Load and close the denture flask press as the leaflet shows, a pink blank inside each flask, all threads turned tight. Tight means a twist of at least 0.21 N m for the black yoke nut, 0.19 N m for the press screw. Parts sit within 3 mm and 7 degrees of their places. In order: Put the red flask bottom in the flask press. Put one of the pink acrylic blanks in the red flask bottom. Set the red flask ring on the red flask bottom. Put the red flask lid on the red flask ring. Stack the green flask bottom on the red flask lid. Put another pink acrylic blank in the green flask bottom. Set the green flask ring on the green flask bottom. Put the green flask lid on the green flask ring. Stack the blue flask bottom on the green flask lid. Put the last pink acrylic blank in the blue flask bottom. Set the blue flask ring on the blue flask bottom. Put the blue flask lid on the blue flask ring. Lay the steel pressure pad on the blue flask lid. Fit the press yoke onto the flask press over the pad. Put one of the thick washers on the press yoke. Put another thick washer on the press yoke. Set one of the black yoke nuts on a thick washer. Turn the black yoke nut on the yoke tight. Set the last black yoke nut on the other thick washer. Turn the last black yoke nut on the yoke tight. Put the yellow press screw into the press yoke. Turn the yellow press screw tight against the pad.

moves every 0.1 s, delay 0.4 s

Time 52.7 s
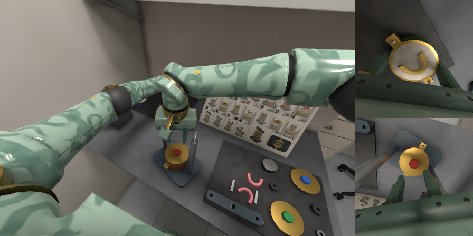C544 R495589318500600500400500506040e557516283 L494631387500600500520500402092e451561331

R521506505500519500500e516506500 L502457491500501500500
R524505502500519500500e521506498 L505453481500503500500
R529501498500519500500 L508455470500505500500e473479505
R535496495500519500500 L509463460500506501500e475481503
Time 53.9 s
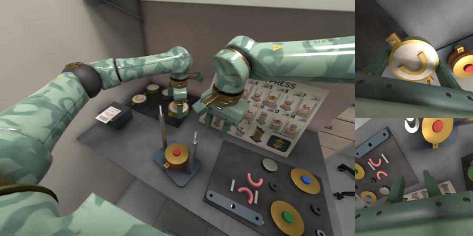C544 R529581317500600500431500572040e589512272 L500597358500600500505500400092e431544334

R523518482500519500500 L493480450500505500500
R519523480499519500500 L485485454500504500500
R514530478499519499500 L484496464
R510535477500519499500 L488508476
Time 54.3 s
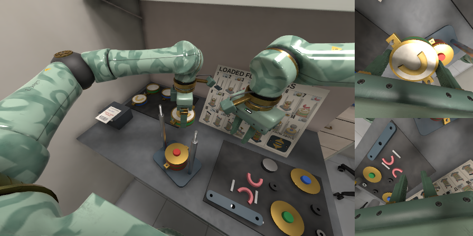C544 R544581311500600500453500588030e601513264 L503588336500600500495500400092e430536334

R508539477500519500500 L493526488499501501500
R507540477500519500500 L497538495
R506541477500518500500 L499538498
R505539479500517500500 L500528499e499525499
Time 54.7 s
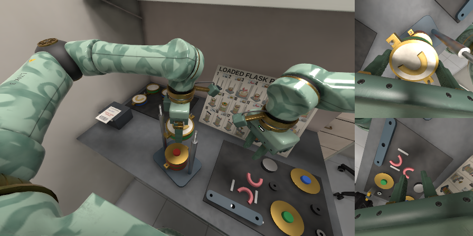C544 R552593303500600499480501598030e609520259 L498585320500600501490501400092e426533333

R503535484500512500500 L500515499e499516499
R501528492500506500500 Le499504500
R500516497
hold
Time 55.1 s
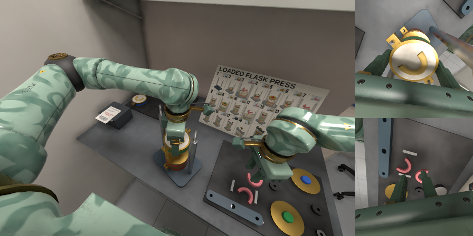C544 R555610293500600499507501600030e613531256 L497600317499600500489500401092e426544333

R500500499
hold
L500500499
L499507498500499499500
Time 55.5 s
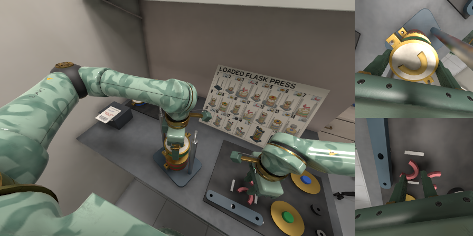C544 R556620290499600499516501599030e614536256 L497603317499600500489500401092e426545333

R500501500 L498514497500498499500
R501508501 L498514497
R502517501501500499500 L499510498
R502520501 L500507500
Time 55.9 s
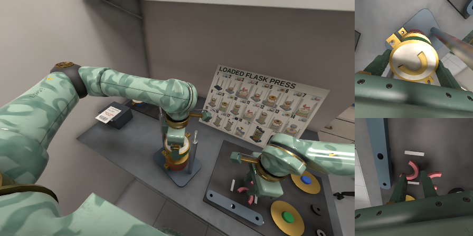C544 R556620290499600499516501599030e614536256 L497603317500600500489500401092e426547332

R501518500 L500507500
R500514500 L500507499
R500509499 L500507499
R500504499 L500504499
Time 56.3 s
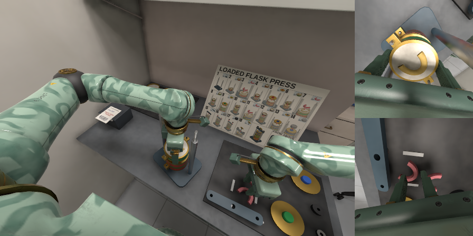C544 R557625291500600500516500599030e613540257 L496609317500600500491500400092e425551332

hold
hold
R500500500500501500480
hold
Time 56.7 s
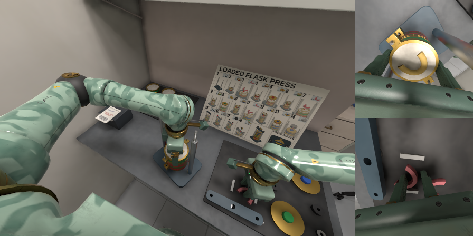C544 R557631291500600500516500599030e613543257 L496613317500600500491500400092e425553332

hold
hold
R500499500501500500495
R500499500501500500504
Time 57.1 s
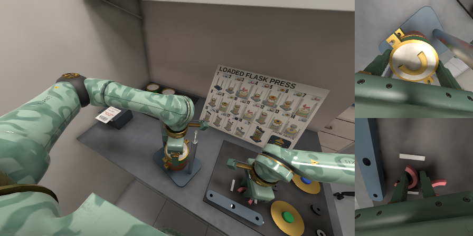C544 R557631291500600500517500599015e613543257 L496613317500600500491500400092e425553332

hold
hold
hold
hold
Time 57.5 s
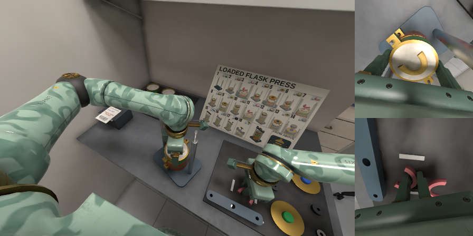C544 R557631291500600501517499599015e613543257 L496613317500600500491500400092e425553332

L500502499501500500510
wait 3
R499492500 L500491500
R499478500499500500500 L500478500
R498470502499504500500 L500464500
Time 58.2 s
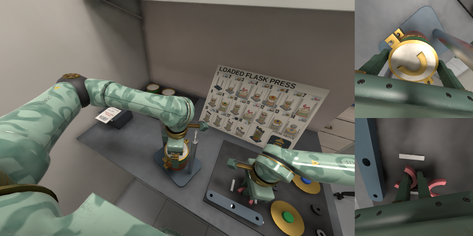C544 R557631291500600501517499599015e613543257 L496613317500600500491500400102e425553332

R496471505499511500500 L500454500
R494476509500515500500 L500450500499500501500
R493481511500517500500 L500452500
R492484511500519500500 L503461506500499500500
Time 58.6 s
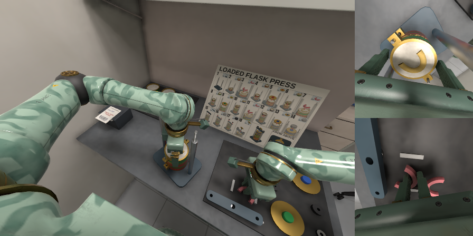C544 R557625291500600500517500598015e613538257 L497607317500600501491501400102e425547332

R492485511500519500500 L507474515500498500500
R492485511500519500500 L510487528500497500500e507498501
R492485512500519500500 L511497540500495500500
R492485512500519500500 L505506545500491500500
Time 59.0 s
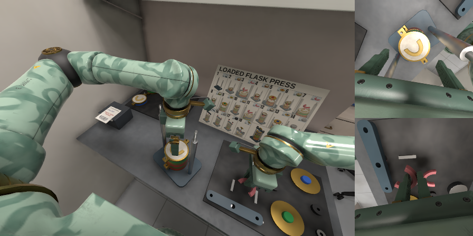C544 R554615295500600499539501592015e612535259 L497587317500600500491500400102e426532333

R492484512500519500500 L493512546500486500500
R492484511500519499500 L481517542500483500500
R492484511500519499500 L473520536501482500500
R492485511500518500500 L469522529501482500500
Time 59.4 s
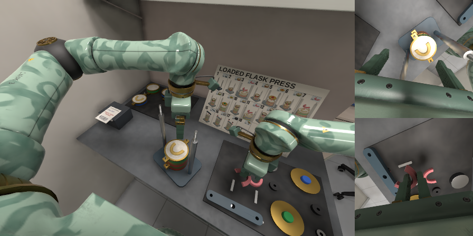C544 R550609300499600499563501577015e609534262 L501583330500600500497500400102e428533333

R493485511501518500500 L467523520501481500500
R493485510501519499500 L465526512501481500500
R492484511500519499500 L462528504501482500500
R492484511500519500500 L461529499501482500500
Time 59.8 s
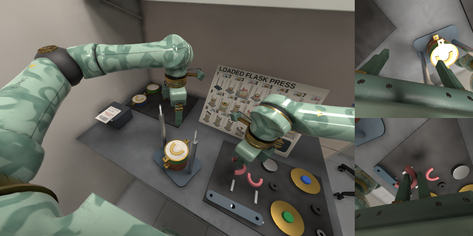C544 R547602305500600499583501556015e606532265 L493590347500600499522499402102e421538332

R492484511500519500500 L461529496500482500500
R492485511501519500500 L465525496500484500500
R492485511501519500500 L472519497500488500500
R493485511500519500500 L482513498500492500500
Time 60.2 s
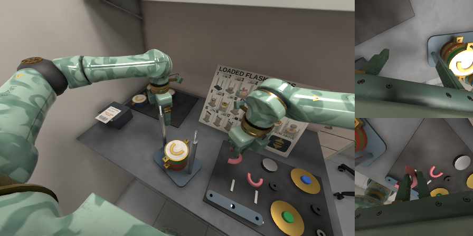C544 R544596309500600499595500531015e602530268 L478602352500600500548500412102e407543327

R493484511500518500500
R492485511500518499500
R492486510500519499500
R491488510501519500500
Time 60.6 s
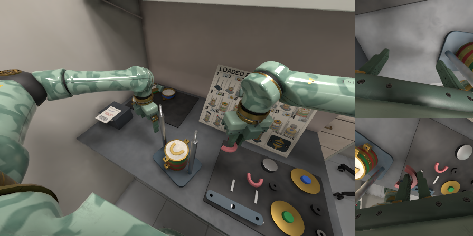C544 R541589314499600500600501503015e598528270 L464612351500600500565500424102e398546321

R490489509501519500500
R489491508500519500500
R487492507500519500500
R486494506501518500500
